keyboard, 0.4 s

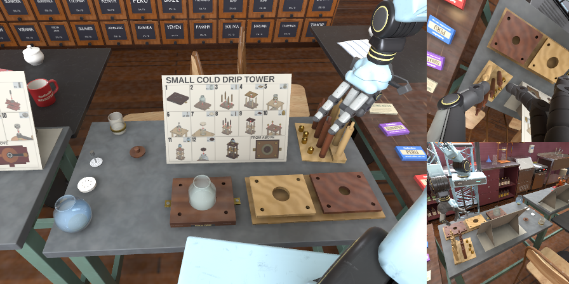R 420 538 653, 0 100 -1, -87 -1 -49, 32, tips 0 -29 176, 30 121 160, 0 27 178, -30 121 160. Camera 765, 0 71 70, 100 -1 0

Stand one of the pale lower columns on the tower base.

> d28 f22 w10 q3 index 0 2 -1 ring 0 2 -1
